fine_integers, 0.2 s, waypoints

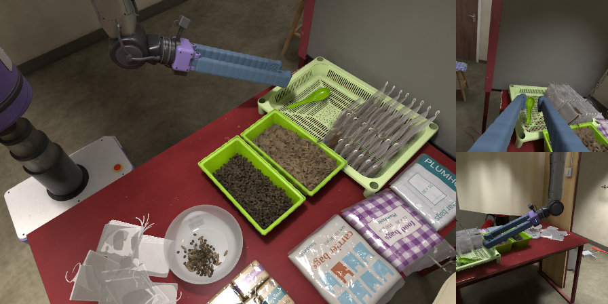R 753 -580 148, 82 -35 -46, -30 -93 19, 38. Camera 272 -1073 774, 28 48 -83, 80 -59 -7
75265,-57978,14791,24257,-2354,14176,3800

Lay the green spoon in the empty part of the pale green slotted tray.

74111,-56671,18525,25051,-2454,13265,3800
